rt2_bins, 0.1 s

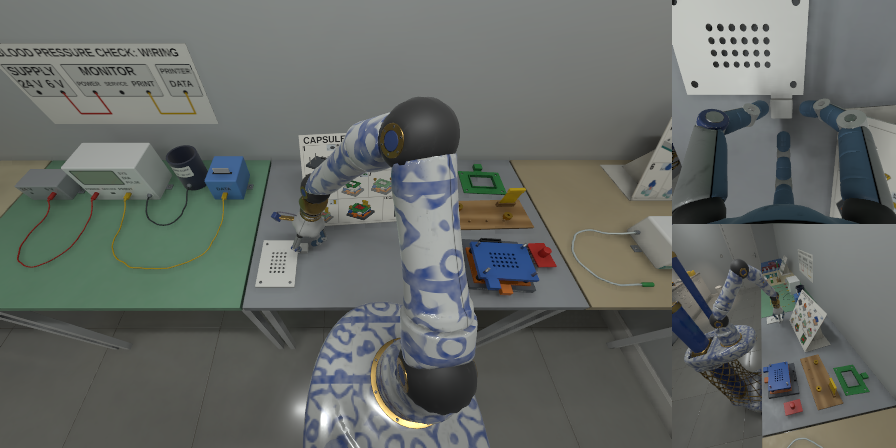R 439 249 45, 0 21 -98, 86 -49 -10, 41, tips 0 -29 146, 25 15 146, -25 14 146. Base. Head 0 55. Camera 12 151 751, 57 0 -82, 0 -100 0

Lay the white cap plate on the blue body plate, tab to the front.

0 128 127 122 128 128 128 181 128 128 128 128 128 128 128 128 128 128 128 128 128 128
